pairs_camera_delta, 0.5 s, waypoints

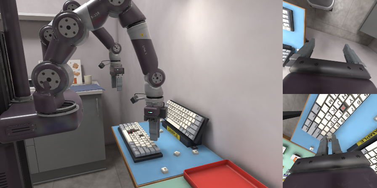R 50 158 671, 2 98 21, 37 -20 91, 17. L -146 -40 1049, 1 97 22, -44 -19 88, 94. Base. Camera 369, -2 -97 -22

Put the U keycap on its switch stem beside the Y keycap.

R: position x=-49 y=-5 z=+76 rotation rx=-0.4 ry=-38.0 rz=-8.1 grip=-4 | L: position x=+0 y=+0 z=+0 rotation rx=+0.0 ry=+0.1 rz=-0.1 | base forward=+0 left=+0 turn_left=+0.0
